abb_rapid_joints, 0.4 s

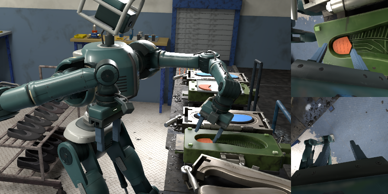R joints 142 85 -120 124 -74 106 -140, 316 -364 304, 0 0 -100, 1 -100 0, 60. L joints 94 13 -96 72 111 -97 151, 462 39 199, -32 2 -95, 95 4 -32, 68. Torso joints 379. Base. Camera 822 -970 743, -50 79 -36, 84 54 2
T_ROB_R: MoveAbsJ [142.3,84.7,-119.6,124.4,-73.5,106.1,-139.9], vmax, fine, tool0;
T_ROB_R: g_MoveTo 60.1;
T_ROB_L: MoveAbsJ [94.2,13.3,-96.3,72.4,111.0,-96.8,151.0], vmax, fine, tool0;
T_ROB_L: g_MoveTo 67.8;
Set_torso [378.9];
Set_base [0.0,0.0,0.0];

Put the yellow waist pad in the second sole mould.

T_ROB_R: MoveAbsJ [142.3,84.6,-119.6,124.4,-73.4,106.1,-139.8], vmax, fine, tool0;
T_ROB_L: MoveAbsJ [101.4,25.1,-95.0,85.7,111.3,-97.4,156.0], vmax, fine, tool0;
Set_base [-0.1,0.2,0.0];
